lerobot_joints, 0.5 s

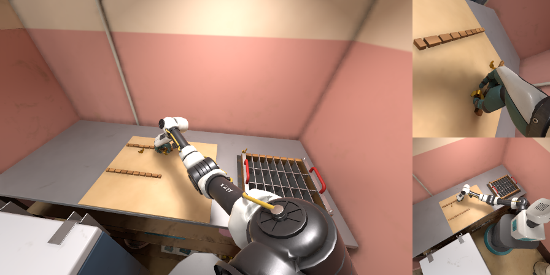R joints 50 17 52 39 -75 -66, 652 -333 25, 15 -13 -98, 63 77 0, 16, tips 15 25 124, 15 69 125, 6 44 74, -10 40 66, -21 39 60. Torso joints 358. Base. Head -45 38. Camera 68 -66 630, 53 -56 -64, -71 -70 2
{"j1.pos": 49.9, "j2.pos": 17.2, "j3.pos": 51.9, "j4.pos": 39.4, "j5.pos": -74.5, "j6.pos": -66.5, "grip.pos": 17, "thumb_x.pos": 14.8, "thumb_y.pos": 24.9, "thumb_z.pos": 124.5, "index_x.pos": 15.2, "index_y.pos": 68.7, "index_z.pos": 125.2, "middle_x.pos": 6.4, "middle_y.pos": 43.6, "middle_z.pos": 74.2, "ring_x.pos": -9.6, "ring_y.pos": 40.3, "ring_z.pos": 65.9, "little_x.pos": -21.3, "little_y.pos": 39.5, "little_z.pos": 59.8, "t1.pos": 357.7, "forward.pos": 0.0, "left.pos": 0.0, "turn_left.pos": 0.0, "pan.pos": -45.5, "tilt.pos": 38.1}

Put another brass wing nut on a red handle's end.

{"j1.pos": 50.0, "j2.pos": 17.2, "j3.pos": 51.7, "j4.pos": 39.4, "j5.pos": -74.4, "j6.pos": -66.6, "grip.pos": 3, "thumb_x.pos": 14.7, "thumb_y.pos": 34.9, "thumb_z.pos": 124.6, "index_x.pos": 15.1, "index_y.pos": 59.8, "index_z.pos": 125.5, "middle_x.pos": 5.7, "middle_y.pos": 43.6, "middle_z.pos": 73.9, "ring_x.pos": -9.6, "ring_y.pos": 39.6, "ring_z.pos": 65.8, "little_x.pos": -21.0, "little_y.pos": 39.1, "little_z.pos": 59.2, "t1.pos": 357.6, "forward.pos": 0.0, "left.pos": 0.1, "turn_left.pos": 0.0, "pan.pos": -45.5, "tilt.pos": 38.1}
